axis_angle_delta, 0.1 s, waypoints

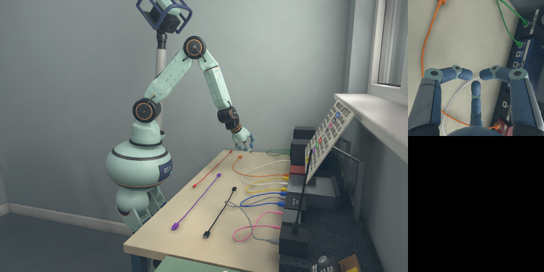R 449 224 98, 36 48 -80, 93 -21 30, 15, tips 0 -16 132, 13 8 133, -13 8 132. Base. Camera 692 -1206 487, -32 92 -21, 95 32 -3

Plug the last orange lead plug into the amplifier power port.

position: -4.6 6.4 -1.4; rotation: -0.05 0.00 1.00 18.0; gripper: 1.5; index: 0.1 0.0 0.1; middle: 0.0 0.0 0.0
base: 0.0 0.0 0.0
